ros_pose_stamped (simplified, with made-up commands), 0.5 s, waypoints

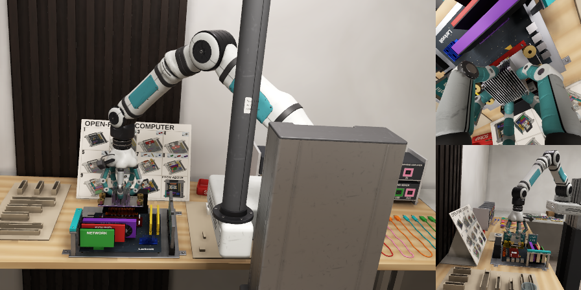R 467 459 131, -1 -1 -100, 100 0 -1, 52, tips 0 -39 147, 32 -11 146, 17 27 146, -18 27 145, -33 -11 146. Base. Camera -950 377 805, 93 -15 -33, -12 -99 9
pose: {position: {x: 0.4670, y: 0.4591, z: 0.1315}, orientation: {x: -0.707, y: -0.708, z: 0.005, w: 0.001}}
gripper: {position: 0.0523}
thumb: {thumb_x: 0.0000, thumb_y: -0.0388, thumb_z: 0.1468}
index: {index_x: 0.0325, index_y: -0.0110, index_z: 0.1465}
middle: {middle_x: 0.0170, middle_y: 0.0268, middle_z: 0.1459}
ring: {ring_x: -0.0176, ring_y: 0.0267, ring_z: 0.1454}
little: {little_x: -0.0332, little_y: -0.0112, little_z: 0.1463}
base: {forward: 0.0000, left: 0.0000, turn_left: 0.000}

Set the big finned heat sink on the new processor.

pose: {position: {x: 0.4671, y: 0.4597, z: 0.0880}, orientation: {x: -0.706, y: -0.708, z: 0.002, w: 0.002}}
gripper: {position: 0.0373}
thumb: {thumb_x: 0.0000, thumb_y: -0.0157, thumb_z: 0.1378}
index: {index_x: 0.0035, index_y: -0.0025, index_z: 0.1315}
middle: {middle_x: 0.0170, middle_y: 0.0018, middle_z: 0.1369}
ring: {ring_x: -0.0194, ring_y: 0.0039, ring_z: 0.1374}
little: {little_x: -0.0042, little_y: -0.0029, little_z: 0.1313}
base: {forward: -0.0001, left: 0.0000, turn_left: 0.000}
